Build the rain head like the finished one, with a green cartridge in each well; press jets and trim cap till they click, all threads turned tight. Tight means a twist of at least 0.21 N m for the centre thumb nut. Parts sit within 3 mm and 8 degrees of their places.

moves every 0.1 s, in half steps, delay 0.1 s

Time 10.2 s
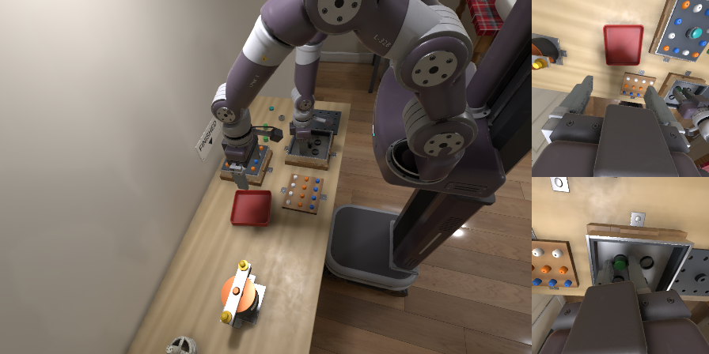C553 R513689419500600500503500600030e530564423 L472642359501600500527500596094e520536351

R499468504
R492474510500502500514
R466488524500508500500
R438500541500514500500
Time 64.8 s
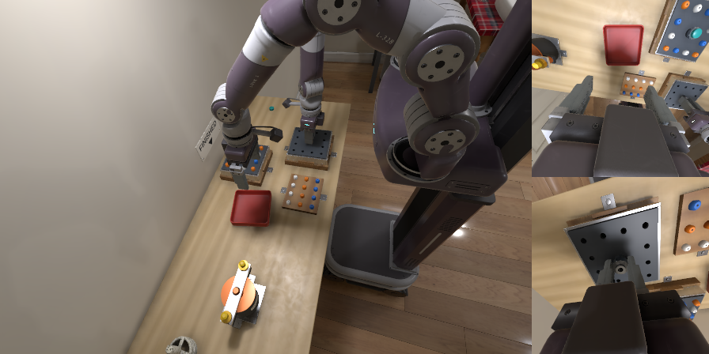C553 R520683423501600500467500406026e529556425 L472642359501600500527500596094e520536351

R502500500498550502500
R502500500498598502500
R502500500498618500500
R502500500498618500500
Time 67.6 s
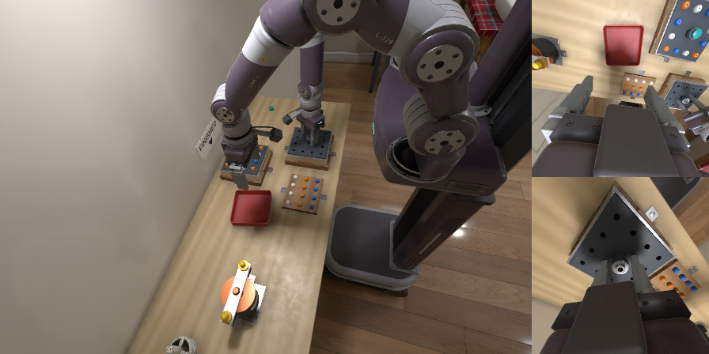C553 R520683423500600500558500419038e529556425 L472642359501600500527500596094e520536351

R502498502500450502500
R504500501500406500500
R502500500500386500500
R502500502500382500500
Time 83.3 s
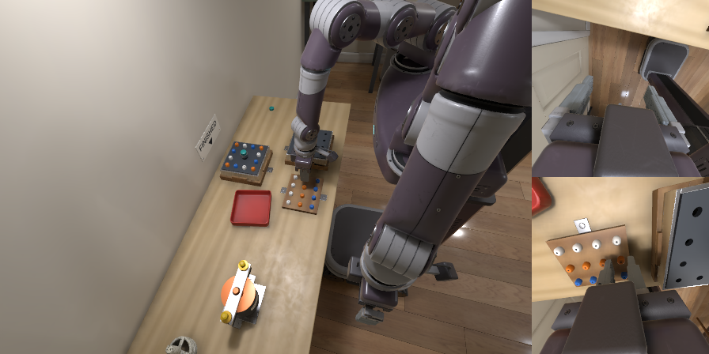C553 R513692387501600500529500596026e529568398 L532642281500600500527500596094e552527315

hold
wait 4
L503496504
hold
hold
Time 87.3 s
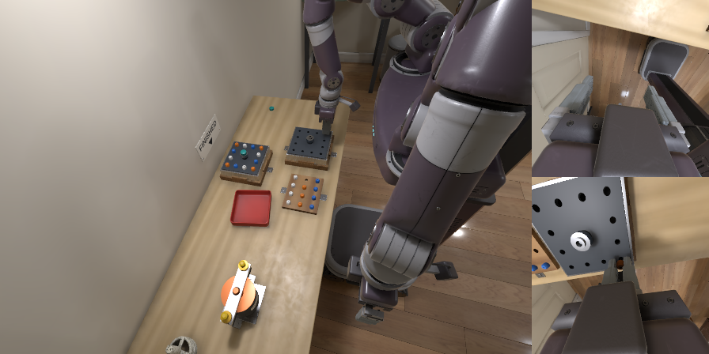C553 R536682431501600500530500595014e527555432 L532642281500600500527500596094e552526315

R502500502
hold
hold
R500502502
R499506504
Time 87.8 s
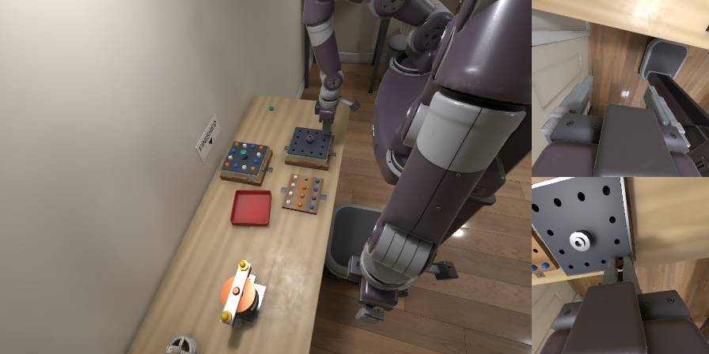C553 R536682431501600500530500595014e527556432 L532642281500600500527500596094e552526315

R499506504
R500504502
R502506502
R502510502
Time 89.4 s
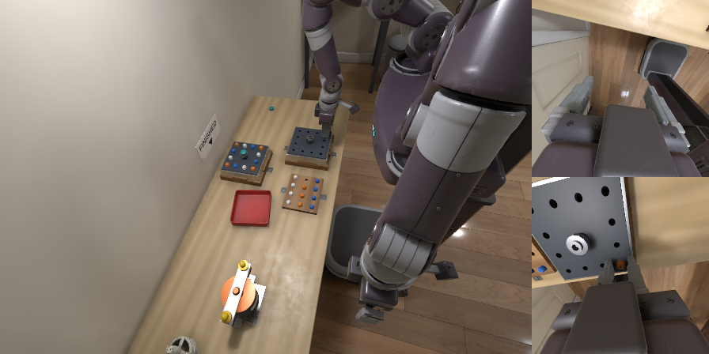C553 R536685432500600500530500595027e525558432 L532642281500600500527500596094e552526315

R497468496
R489456482e535452482 Le500500498
R473452464
R458472442
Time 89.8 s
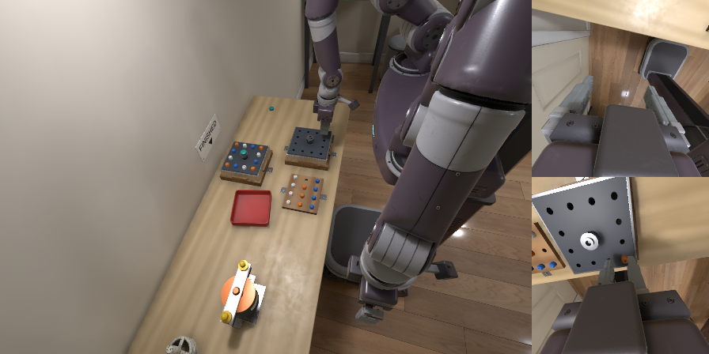C553 R533677427499600500530500595027e532549428 L532642282500600499527501596094e552526314

R445498426
R437514419
R435518418
R437520418500498500500
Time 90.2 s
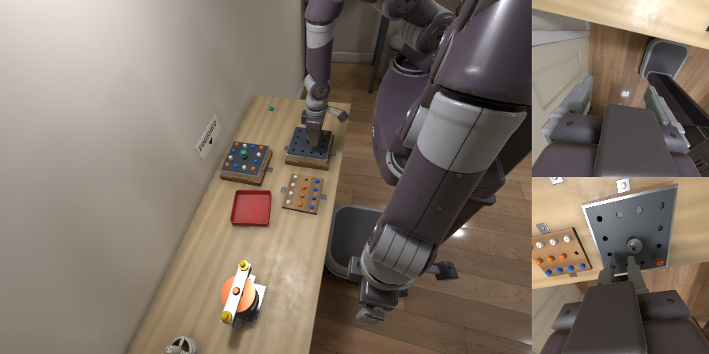C553 R520678410500600500530500595027e532552415 L532642281500600499527501596094e552526315

R439524417
R442534421
R447548430
R464560454
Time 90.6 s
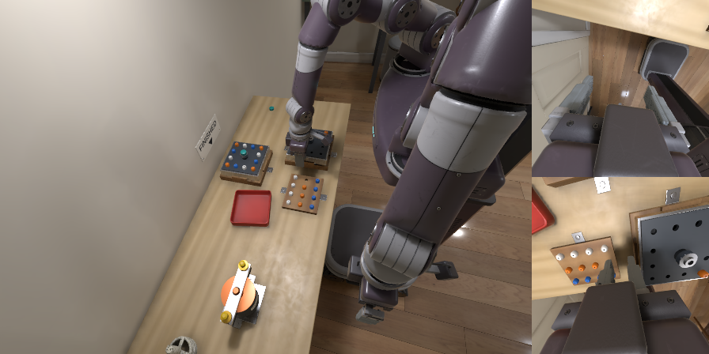C553 R507685393501600501529499596027e529563404 L532642281500600499527501596094e552526315

R482566477
R493552493
R500532500
R502514502
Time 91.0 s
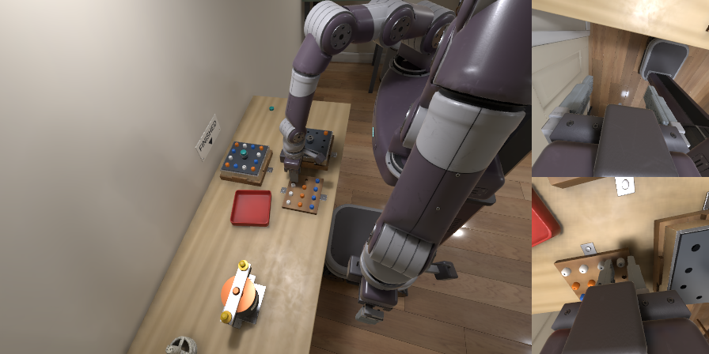C553 R504696390501600500529499596027e526573402 L532642282500600500527501596094e552526315

R502504502
hold
R502500502500500500473
hold
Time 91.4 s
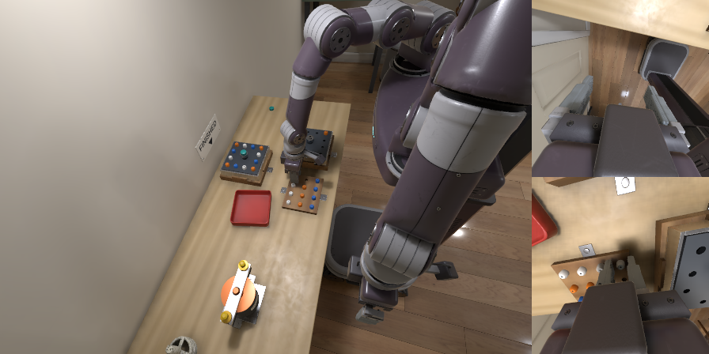C553 R504697390500600500529500596015e526574402 L532642281500600500527500596094e552526315

hold
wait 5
R503500504
hold
hold
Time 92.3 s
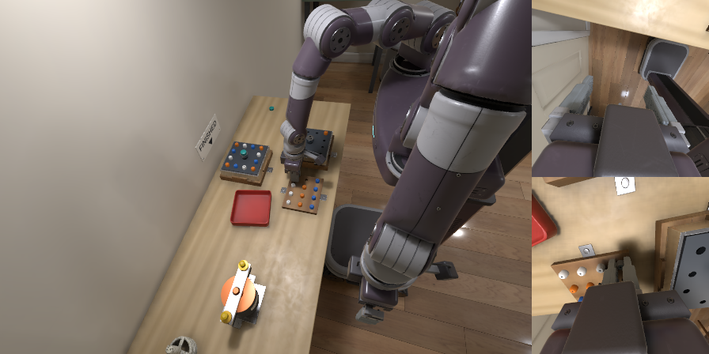C553 R505697390500600500529500596014e526574402 L532642281500600500527500596094e552526315

hold
R502484502
R505466505
R520450523
R540442544
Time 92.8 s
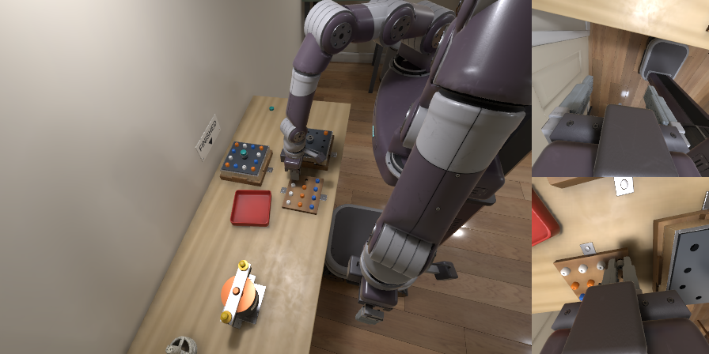C553 R505692391500600500529500596014e528568403 L532642281500600500527500596094e552526315

R553446562
R563456572
R568462576
R568466578
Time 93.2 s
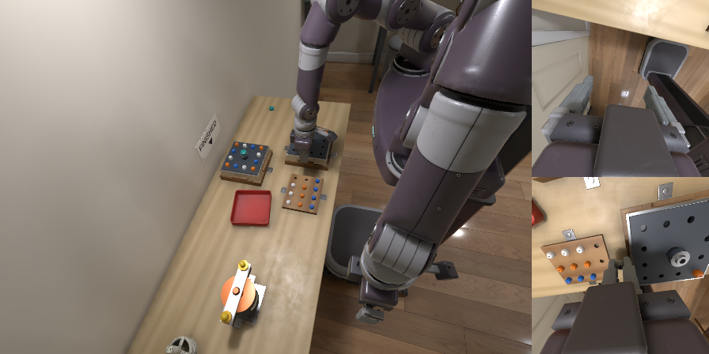C553 R517682404500600500529500596014e532554412 L532642282500600500527500596094e552526315

R566472576500502498500
R563480570
R548500557
R535520541
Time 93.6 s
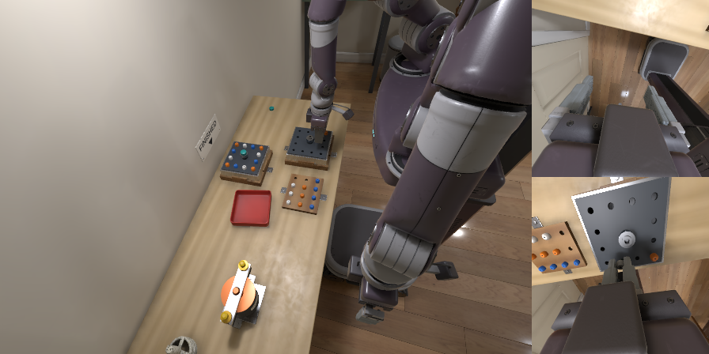C553 R531676420500600499530501595014e533550423 L532642281500600500527500596094e552526314

R520528523
R508524509
R502514502
hold
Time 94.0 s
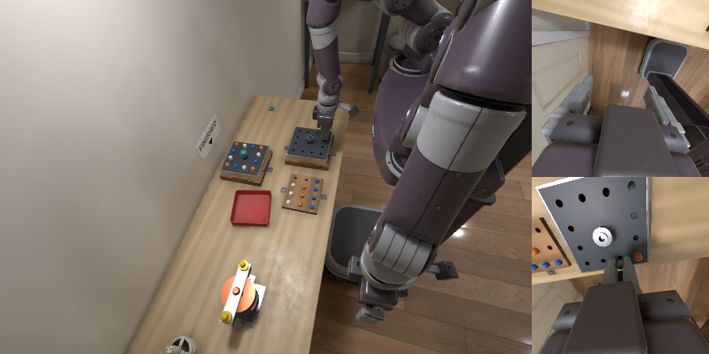C553 R534682424501600500530500595014e530555424 L532642281500600500527500596094e552526314

hold
hold
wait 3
R500504502
R500510502
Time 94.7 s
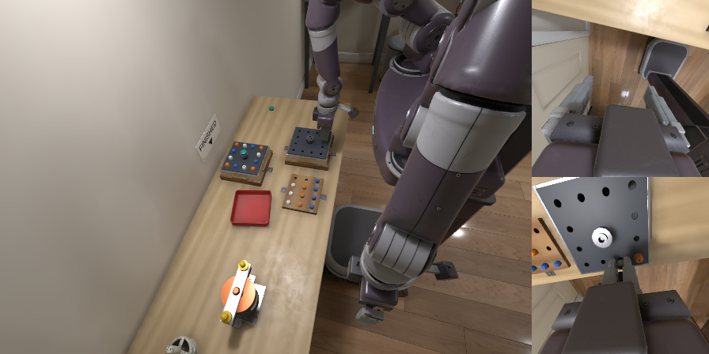C553 R534682424500600500530500595014e529555424 L532642281500600500527500596094e552526314

R500512502
R500512502
hold
hold
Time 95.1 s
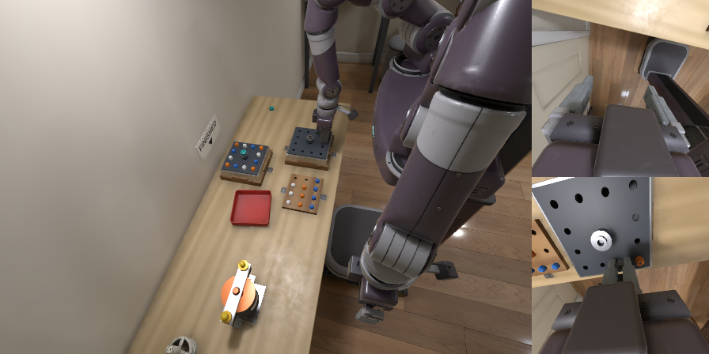C553 R534685424501600500530500595014e528558424 L532642281500600500527500596094e552526314

hold
R502498502500500502513
hold
hold
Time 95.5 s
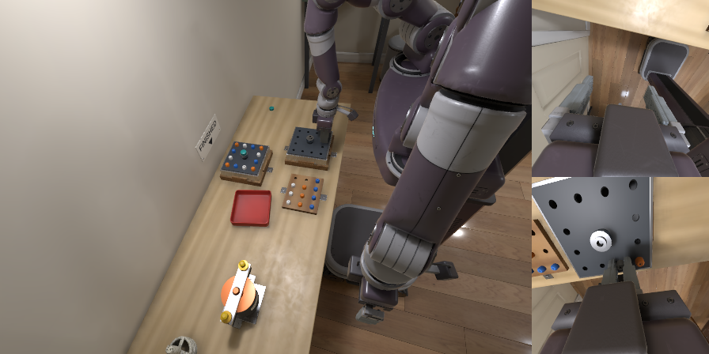C553 R534685424500600500530500595027e528558424 L532642281500600500527500596094e552526314

hold
R500494502
R500482502
R501474496
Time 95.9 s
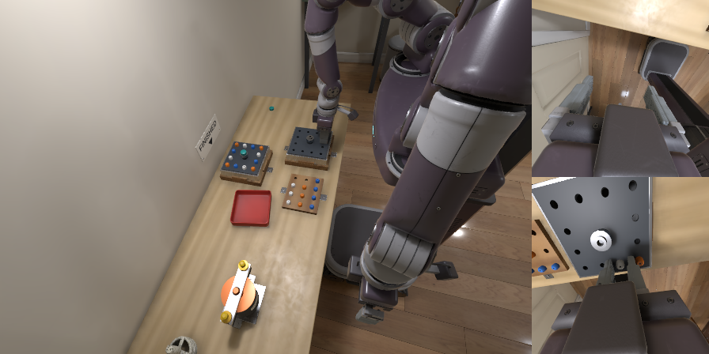C553 R534683424500600500530500595027e529556424 L532642281500600500527500596094e552526314

R500478490
R495490470
R486500442
R480508418
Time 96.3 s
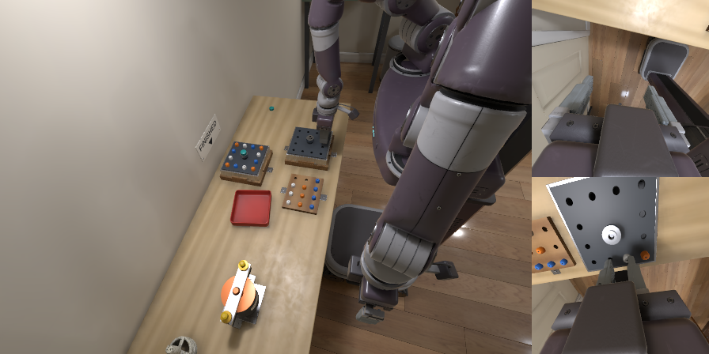C553 R532681417500600500530500595027e532553417 L532642282500600499527501596094e552526314

R476514409
R475518403
R475520403498498500500
R479522414
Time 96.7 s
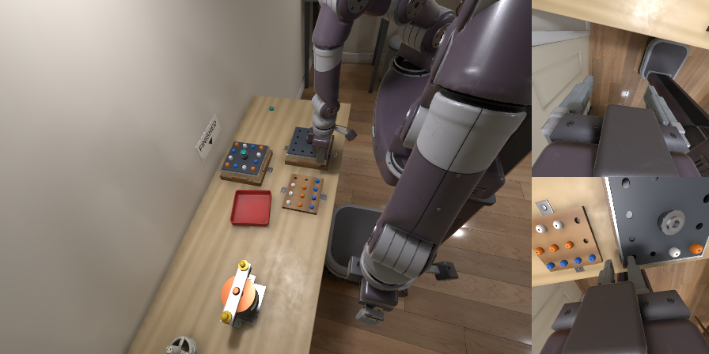C553 R527685396500600500530500596027e535558401 L532642281500600499527501596094e552526315

R481526428
R488528451
R494526477
R499518494
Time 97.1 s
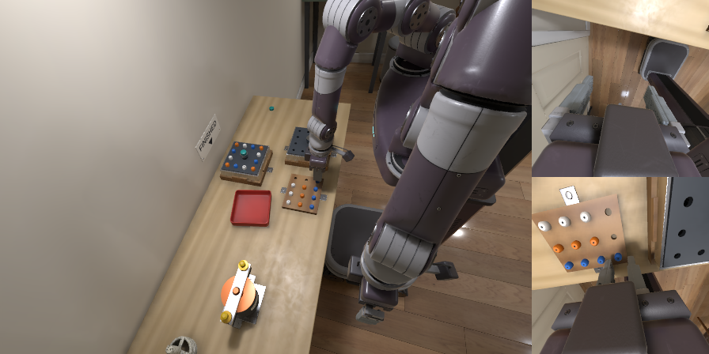C553 R524691385500600500529500596027e535565394 L532642281500600500527500596094e552526315

R500508500
hold
R502500502500500500500
hold
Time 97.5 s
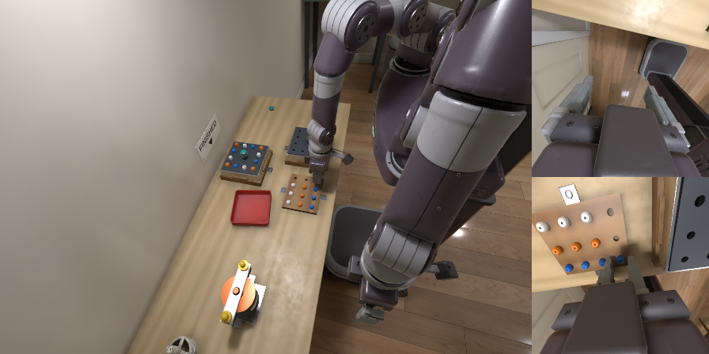C553 R524692385500600500529500596027e535566393 L532642281500600500527500596094e552526315

hold
R500498502
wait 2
R500510502
R500520502
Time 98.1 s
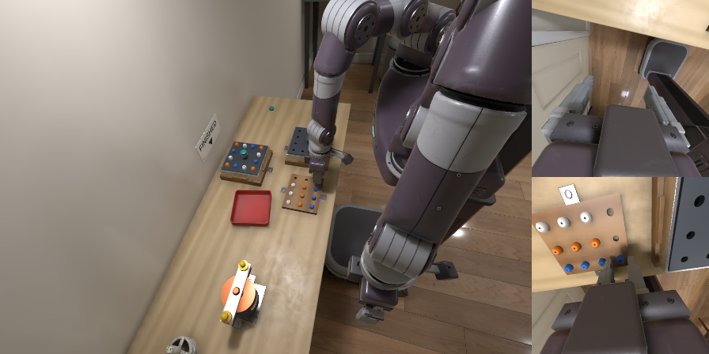C553 R524693385500600500529500596027e534567393 L532642281500600500527500596094e552526315

R500522502
R500516502
R502508502
hold
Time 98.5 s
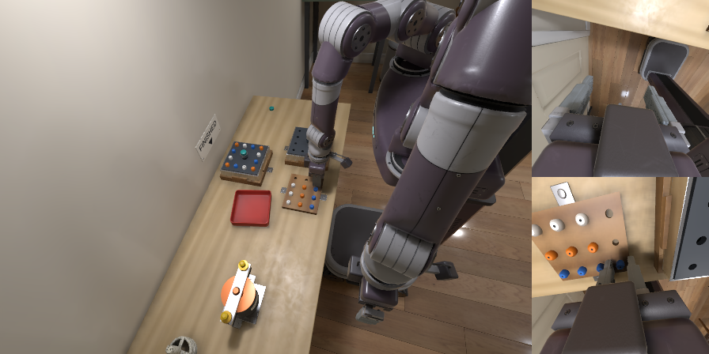C553 R523697385500600500529500596027e533570393 L532642281500600500527500596094e552526315

hold
R500498502500500500473
R500500500
hold
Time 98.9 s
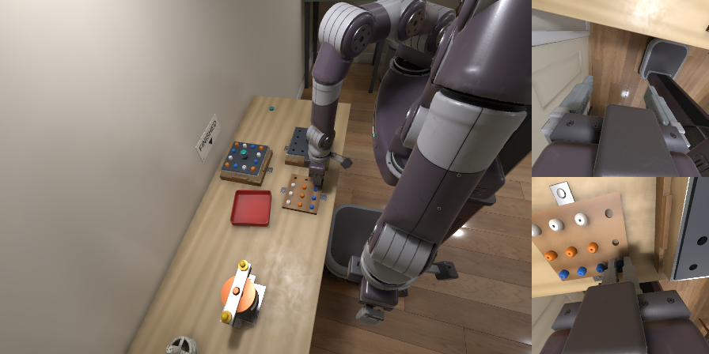C553 R523697385500600500529500596014e533571393 L532642281500600500527500596094e552526315

R502500502
hold
hold
R502486502
R503468508
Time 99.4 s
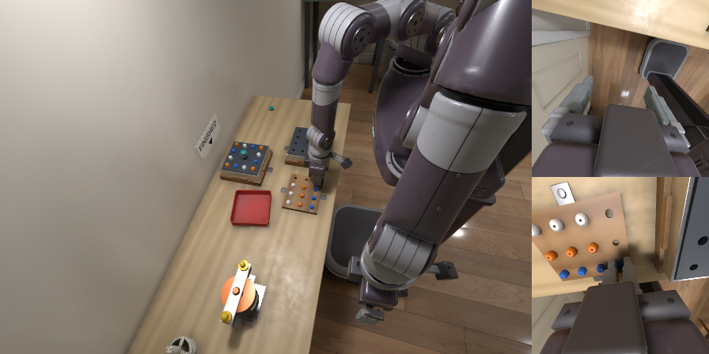C553 R524696385500600500529500596014e534570393 L532642281500600500527500596094e552526315

R507450527
R513440551
R519444572
R521452586
